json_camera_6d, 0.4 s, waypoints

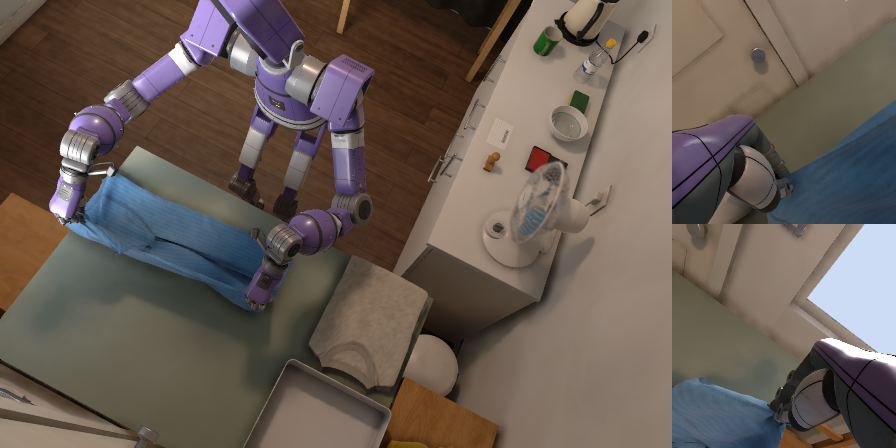R -667 -15 1415, -17 39 91, -43 80 -42, 0, tips 13 42 124, 22 48 125, 2 50 125, -13 47 122. L -218 197 1490, -17 39 90, 43 -80 42, 0, tips 15 -45 121, 16 -59 125, 3 -55 125, -12 -52 122. Base. Camera 2426, 16 -39 -91
{"right": {"position": [-0.667, -0.015, 1.415], "rotation": [0.889, 0.457, -0.032, -0.426, 0.800, -0.422], "gripper": 0.000, "thumb": [0.013, 0.042, 0.124], "index": [0.022, 0.048, 0.125], "middle": [0.002, 0.050, 0.125], "ring": [-0.013, 0.047, 0.122]}, "left": {"position": [-0.218, 0.197, 1.490], "rotation": [-0.889, -0.456, 0.034, 0.426, -0.799, 0.425], "gripper": 0.000, "thumb": [0.015, -0.045, 0.121], "index": [0.016, -0.059, 0.125], "middle": [0.003, -0.055, 0.125], "ring": [-0.012, -0.052, 0.122]}, "base": [0.000, 0.000, 0.000]}

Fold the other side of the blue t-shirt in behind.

{"right": {"position": [-0.679, -0.006, 1.421], "rotation": [0.889, 0.457, -0.032, -0.427, 0.799, -0.424], "gripper": 0.000, "thumb": [0.020, 0.077, 0.105], "index": [0.019, 0.028, 0.114], "middle": [0.005, 0.039, 0.119], "ring": [-0.013, 0.047, 0.122]}, "left": {"position": [-0.227, 0.226, 1.501], "rotation": [-0.890, -0.456, 0.033, 0.425, -0.798, 0.427], "gripper": 0.000, "thumb": [0.019, -0.069, 0.108], "index": [0.020, -0.038, 0.116], "middle": [0.004, -0.047, 0.121], "ring": [-0.012, -0.052, 0.122]}, "base": [0.000, 0.000, 0.000]}
